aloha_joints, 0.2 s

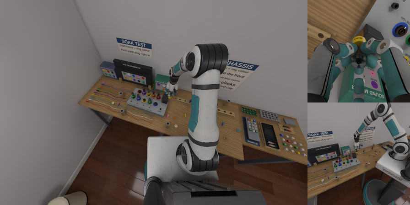R joints -2 37 104 0 39 -42, 592 20 206, 0 0 -100, 71 70 0, 21, tips 0 -18 146, 18 -6 146, 11 16 146, -11 16 146, -18 -6 146. Torso joints 818. Base. Camera 13 186 951, 55 -1 -84, -2 -100 0
[-0.037, 0.640, 1.810, -0.004, 0.689, -0.742, 0.13, 0.000, -0.018, 0.146, 0.018, -0.006, 0.146, 0.011, 0.016, 0.146, -0.011, 0.016, 0.146, -0.018, -0.006, 0.146, 0.818, 0.000, 0.000, 0.000]

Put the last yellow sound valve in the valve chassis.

[-0.137, 0.658, 1.774, -0.005, 0.709, -0.667, 0.04, 0.000, -0.004, 0.138, -0.001, 0.001, 0.135, 0.000, -0.001, 0.134, -0.001, -0.003, 0.134, 0.002, 0.002, 0.133, 0.818, 0.000, 0.000, 0.000]
